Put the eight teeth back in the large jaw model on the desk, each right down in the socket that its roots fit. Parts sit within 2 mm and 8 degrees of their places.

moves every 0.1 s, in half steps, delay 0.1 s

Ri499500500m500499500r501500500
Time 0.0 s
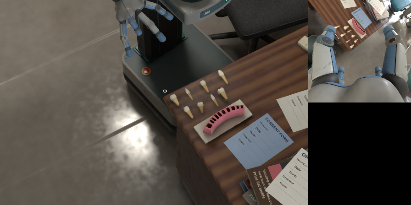C561 R488847506553575460428515432160t500407658i593500658m500593658r407500658e477794587

hold
Ri483500505m500483505r517500505
Ri483500505m500483505r517500505
Ri483500505m500483505r517500505
Ri483500503m500483503r517500503
Ri483500502m500483502r517500502
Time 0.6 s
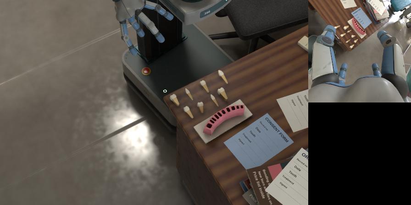C561 R488847506553575460428515432147t500407658i572500663m500572663r428500663e477794587

Ri482500502m500482502r518500502
Ri482500501m500482501r518500501
Ri484500500m500483500r516500500
Ri489500499m500483499r511500499
Ri492500499m500483498r508500499
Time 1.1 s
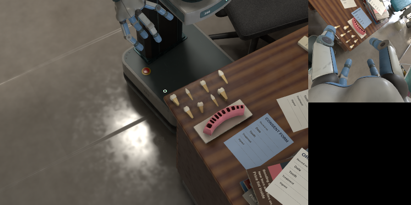C561 R488847506553575460428515432118t500407658i547500665m500543665r453500665e477794587

Ri494500498m500483497r506500498
Ri495500498m500483496r505500498
R500498500i495500498m500483495r505500498
R500488500i495500498m500484495r505500498e500488500
R500472500i495500498m500484494r505500498e500472500
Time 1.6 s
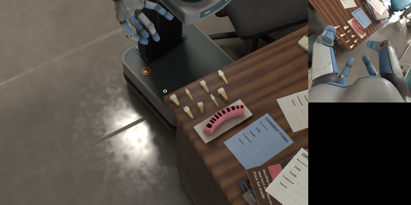C561 R488846506553575460428515432095t500407658i539500662m500520659r461500662e477793587

R500462500i495500498m500485493r505500498e500460500
R500462500i495500497m500485492r505500497e500460500
R500472500i495500497m500486491r505500497e500470500
Ri496500498m500486491r504500498
Rm500487490
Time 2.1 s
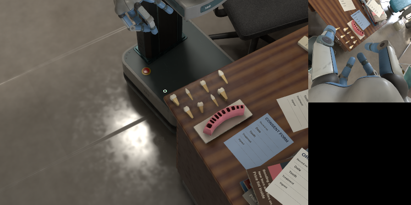C561 R488839506553575460428515432072t500407658i532500658m500498648r468500658e477785587

Ri499500499m500487489r501500499
Rm500488489
Rm500489489
Rm500492490
Rm500495492 B494500500
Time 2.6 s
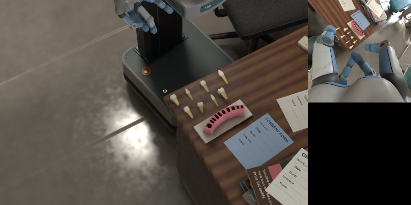C561 R488839506553575460428515432055t500407658i531500657m500481632r469500657e477785587

Rm500497494 B483500500
Rm500498494 B474500500
Rm500498494 B475500500
Rm500499495 B486500500
R505500496m500499494
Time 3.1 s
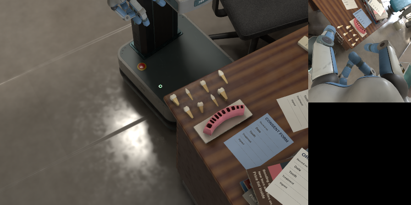C561 R481838514553575460428515432051t500407658i531500657m500477622r469500657e470785595

Rm500499494
Rm500499494
Rm500499494
Rm500499494
Rm500500494
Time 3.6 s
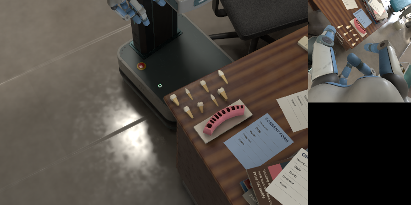C561 R482839514553575460428515432050t500407658i531500657m500475613r469500657e471785595

Rm500500495
Rm500500495
Rm500500494
Rm500500494
R506506497497498501500m500501494
R519516490493496505500m500501495
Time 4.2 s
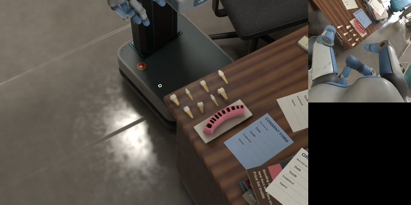C561 R482839514553575460428515432050t500407658i531500657m500476604r469500657e471785595

R535530482487492511500m500501495
R546540477482488515500
R554546472481486519500
R556550472479484523500
R557552474477482526500
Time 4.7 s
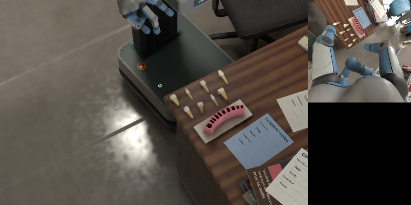C561 R494850507548575454436494423051t500407658i531500657m500477598r469500657e478784599

R555550475476482528500
R552548476478482529500
R550546475480482528500
R550546475480482528500
R550546475479482530500
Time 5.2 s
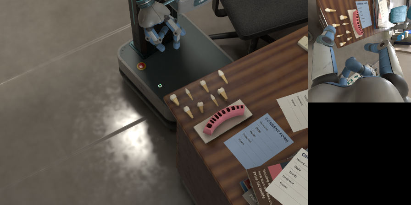C561 R506861501539576448453468418051t500407658i531500657m500477598r469500657e482783598

R550546475481482531500
R550546475484482530500
R550550475486482531500
R550552475486482531500
R552552476486482531500
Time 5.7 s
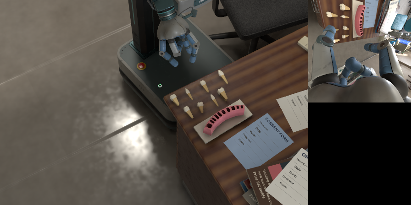C561 R519874494528576442479446419051t500407658i531500657m500477598r469500657e486783587

R553556474487480532500e538510430
R554564472489480533500e554516422
R553572474491482534500e570522417
R550576475492484527500e576530419
R537574482495490518500
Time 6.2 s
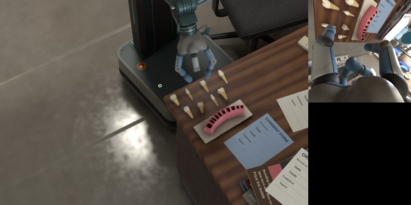C561 R532891487516577438510436424051t500407658i531500657m500477598r469500657e501788567

R521564491498496508500
R512548495
R505532498
hold
hold
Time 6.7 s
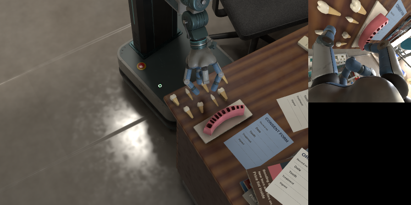C561 R536904485514577437516436425051t500407658i531500657m500477598r469500657e509793558

R500500500
hold
Rt500504500
Rt500511502
Rt500530506
Rt500530505
Rt500531502
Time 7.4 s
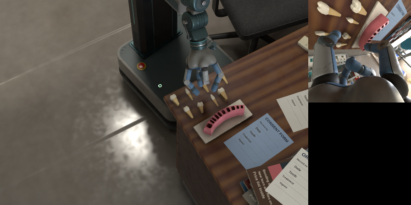C561 R536904485514577437516436425024t500434663i531500657m500477598r469500657e509793558

Rt500530498
Rt500530495
Rt500529492
Rt500527489
Rt500526487
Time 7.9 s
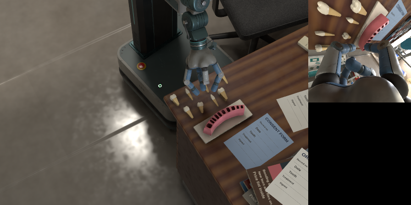C561 R536904485514577437516436425000t500481655i531500657m500477598r469500657e509793558

Rt500522486
Rt500519488
Rt500516489
Rt500515490
R498498499t500514489
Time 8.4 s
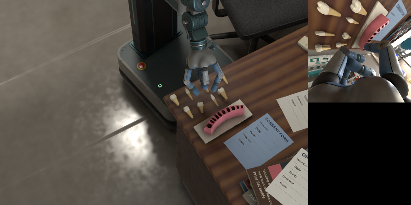C561 R536904485514577437516436425000t500512636i531500657m500477598r469500657e509793558

R494492499t500513488
R489504499t500513488
R486540497t500512489
R488568498499500502500
R492572498m500496501
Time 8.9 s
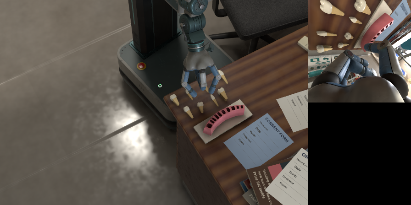C561 R533911484513577437516436425000t500521629i531500657m500481596r469500657e511797553

R494558499m500496500
R496542500
R497528501
Rt500507492m500495500
hold
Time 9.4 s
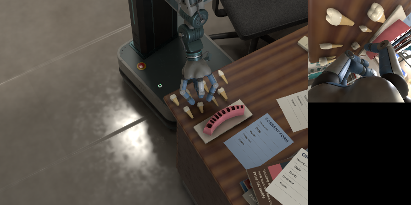C561 R532922484513577437517436425000t500522628i531500657m500482596r469500657e516804546

hold
Ri496500500r504500500
hold
Ri496500500r504500500
hold
hold
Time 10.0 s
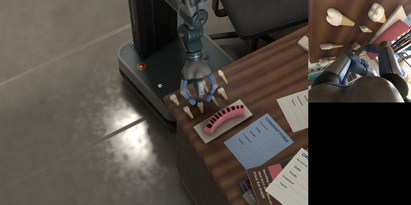C561 R532921484513577437517436425000t500522628i526500657m500482596r474500657e516804546

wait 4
R502506501
R502514501
R503520499501500498500
R502524501
R500524500
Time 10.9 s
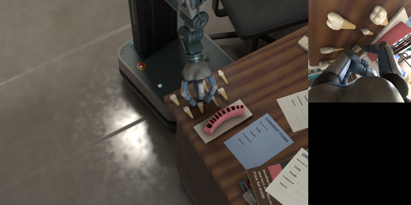C561 R533925484514577437516436425000t500522628i526500657m500482596r474500657e517807544

R500520500
R500512500
R500508500
R500504500
R500502500
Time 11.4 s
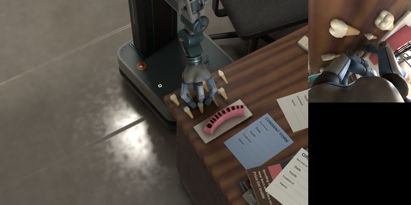C561 R533929484514577437516436425000t500522628i526500657m500482596r474500657e519809542

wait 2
Ri493500501m500495500r507500501
hold
Ri493500501r507500501
Ri492500499r508500499
Ri492500499r508500499
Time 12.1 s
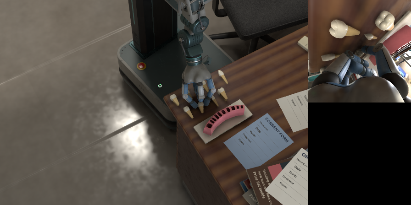C561 R533929484514577437516436425000t500522628i519500659m500482596r481500659e519809542

Ri491500498r509500498
Ri490500497r510500497
Ri487500495r513500495
Ri485500493r515500493
hold
Ri485500493r515500493
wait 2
R500494500
R500484500e491490516
R501474498
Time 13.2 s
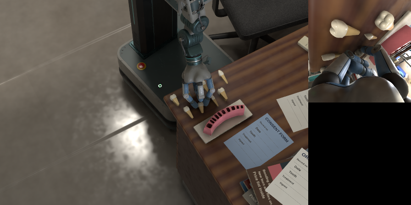C561 R533928484514577437516436425000t500522628i518500660m500482596r482500660e518808543

R500470500
R500474500
R500480500
R500488500
hold
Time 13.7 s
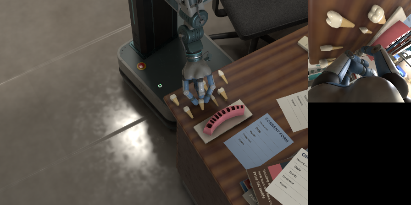C561 R533921484514577437516436425000t500522628i518500660m500482596r482500660e515803547

hold
R503486495499500502500
R506472489499496506500
R507472488498490512500
R505480487497482521500
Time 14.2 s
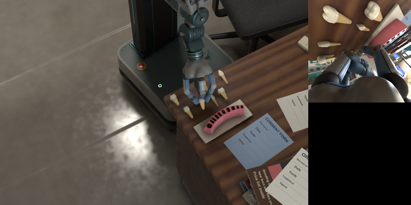C561 R534918483513577437520436426000t500522628i518500660m500482596r482500660e514801548

R505486487496478528500
R507488488495476529500
R506488485495474529500
R506488485497474530500
R506488485497476530500
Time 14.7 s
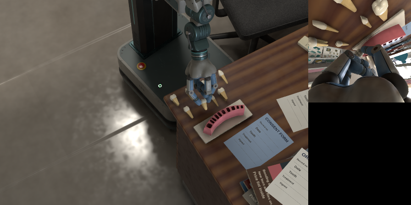C561 R535914479507577437550442435000t500522628i518500660m500482596r482500660e517799548

R507490488500476530500
R507490488500476530500
R505492487500474530500
R506492485500474530500
R505492487500476530500
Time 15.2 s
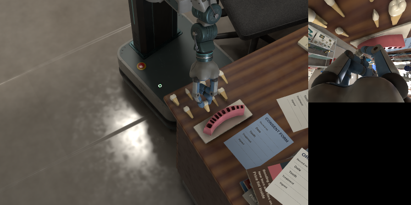C561 R536912476501578437577460451000t500522628i518500660m500482596r482500660e520799547

R507492488502476530500
R505492487502474530500
R505492487503474529500
R505492487503474529500
R505492487504474530500
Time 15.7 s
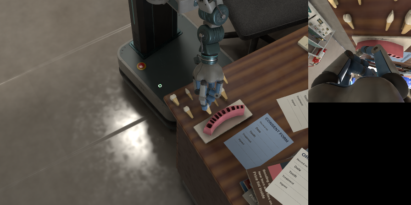C561 R537909472494578438594484471000t500522628i518500660m500482596r482500660e524799545

R505494487504476530500
R506494485505476528500
R506494485505474528500
R503494486507474529500e507506495
R502494488507474529500
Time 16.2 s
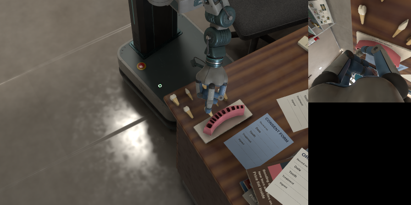C561 R539908468488579440599511495000t500522628i518500660m500482596r482500660e527799543

R505494487507474529500
R506494485507474529500
R506494485508474527500
R504494484508474527500
R503494486510474528500
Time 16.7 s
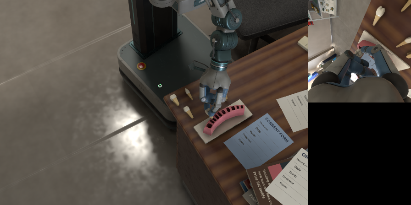C561 R539906465482579442591536520000t500522628i518500660m500482596r482500660e530800541

R504494484511474526500
R504494484511474526500
R502496483511474526500
R504496484512474527500
R503494481512472525500
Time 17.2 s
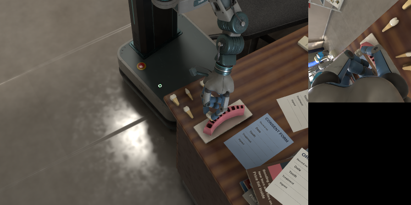C561 R540905461476580445572553545000t500522628i518500660m500482596r482500660e534802538

R503496481512472525500
R499500481513474526500
R500506487513478523500
R497510494509482516500
R496512498505486512500
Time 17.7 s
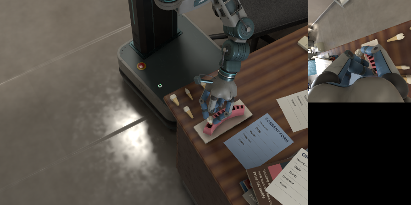C561 R540906456471580448545559566000t500522628i518500660m500482596r482500660e537804534

R499512502503492506500
R501508503503496504500
R499504502
hold
hold
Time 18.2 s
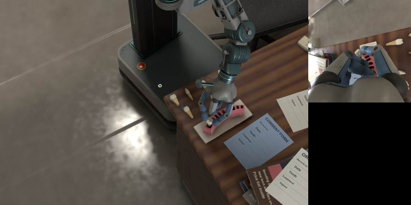C561 R540907457470580448540560569000t500522628i518500660m500482596r482500660e537805533

hold
R502502501
R502506501
R502510501
R500516500
R500522500
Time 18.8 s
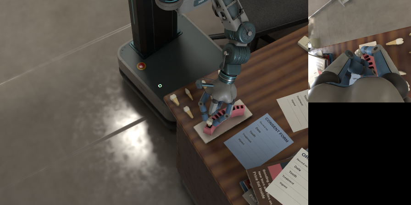C561 R540910457470580448540560569000t500522628i518500660m500482596r482500660e538806532

R500526500
R500524500
R500520500
R502514501
R502510501
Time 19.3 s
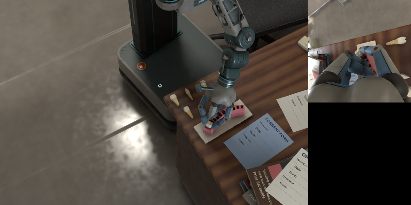C561 R540915457470580448540560569000t500522628i518500660m500482596r482500660e540809530

hold
hold
Ri508500500r492500500
Ri507500500r493500500
hold
Ri506500500r494500500
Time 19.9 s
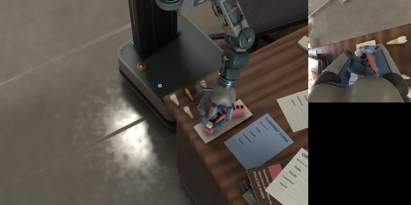C561 R540916457470580448540560569000t500522628i523500660m500482596r476500660e540810530

Ri503500499r497500499
Ri501500498r499500498
hold
hold
hold
R495482502e484492512
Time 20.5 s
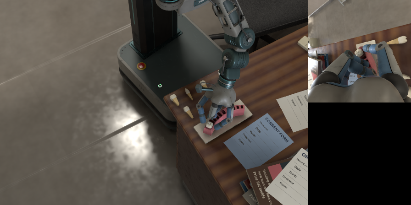C561 R540916457470580448540560569000t500522628i526500658m500482596r474500658e540810530

R490464506501502498500
R483466514496508491500
R480482521489516483500
R476492523486522476500
R475494525485524474500
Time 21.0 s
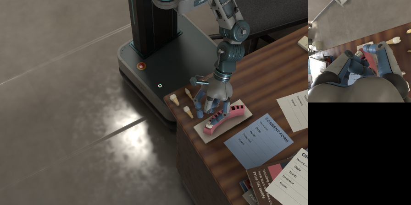C561 R536910461474580446554559561000t500522628i526500658m500482596r474500658e533804536

R476496523486522472500
R479498523488522471500
R479498523488524471500
R479498523488524471500
R480500521490522472500
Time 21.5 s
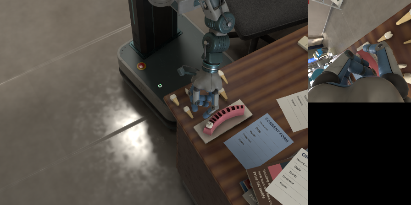C561 R530909467483579441579547540000t500522628i526500658m500482596r474500658e525800541

R480502521491522470500
R482502520492522468500
R482502520492522468500
R481502519494522469500
R481502519495522468500
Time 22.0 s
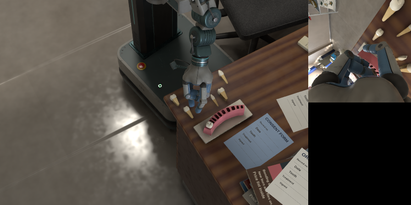C561 R526909472492578438595525519000t500522628i526500658m500482596r474500658e517798545

R481502517495522468500
R481504519497522469500
R482504520499522468500
R483504518499520468500
R481504517499520468500
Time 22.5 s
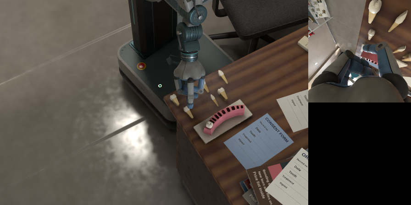C561 R521910477502577436600496498000t500522628i526500658m500482596r474500658e510796548

R481504517500522466500
R482506520502522467500e462500516
R483506518502520467500
R483506518504520468500
R481508517507520467500
